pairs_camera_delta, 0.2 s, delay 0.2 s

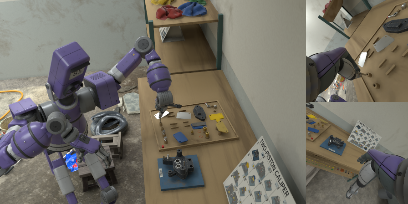R -229 229 1359, 8 83 56, 99 1 -16, 96, tips 15 -12 123, 21 106 124, 4 106 125, -13 107 122. L 41 68 1895, -19 76 62, -5 62 -78, 0, tips 14 -35 125, 17 -51 125, 6 -44 67, -10 -41 59. Base. Camera 2014, -7 -83 -55

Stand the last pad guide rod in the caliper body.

L: position x=+2 y=+1 z=-4 rotation rx=+0.1 ry=+0.8 rz=+0.6 thumb thumb_x=+2 thumb_y=-8 thumb_z=-2 index index_x=+0 index_y=+3 index_z=-1 middle middle_x=+0 middle_y=-1 middle_z=+0 ring ring_x=+0 ring_y=+0 ring_z=+0 | base forward=+0 left=+0 turn_left=+0.0
